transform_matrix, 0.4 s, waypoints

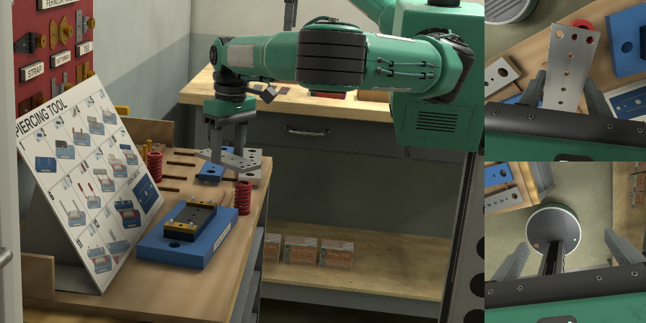R 410 -202 341, 0 1 -100, 0 -100 -1, 110. L 476 283 123, -1 0 -100, 57 82 -1, 55. Base. Camera 253 1670 566, 13 -94 -31, -99 -16 6
right matrix: 1.000 0.000 0.002 0.410 0.000 -1.000 0.006 -0.202 0.002 -0.006 -1.000 0.341; gripper: 0.110
left matrix: -0.823 0.568 -0.008 0.476 0.568 0.823 -0.003 0.283 0.005 -0.007 -1.000 0.123; gripper: 0.055
base: 0.000 0.000 0.000

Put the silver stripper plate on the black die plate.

right matrix: 1.000 0.000 0.003 0.409 0.000 -1.000 0.005 -0.202 0.003 -0.005 -1.000 0.341
left matrix: -0.504 0.864 -0.004 0.490 0.864 0.504 0.000 0.378 0.003 -0.004 -1.000 0.126; gripper: 0.045
